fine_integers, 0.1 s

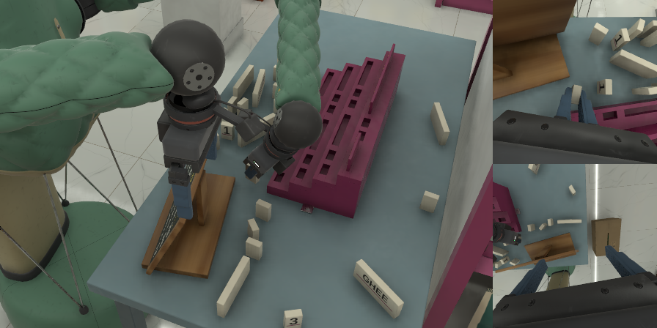R 619 -407 306, 0 0 -100, 0 -100 0, 110. L 640 -123 51, -43 22 -88, 45 89 0, 13. Base. Camera 813 -919 877, -16 69 -70, 97 24 0
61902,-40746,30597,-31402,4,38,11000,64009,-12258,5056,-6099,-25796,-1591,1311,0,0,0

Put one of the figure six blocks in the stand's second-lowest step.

61851,-40761,30617,-31396,3,46,11000,65240,-12074,8322,-3127,-26243,-848,0,-3,6,-1
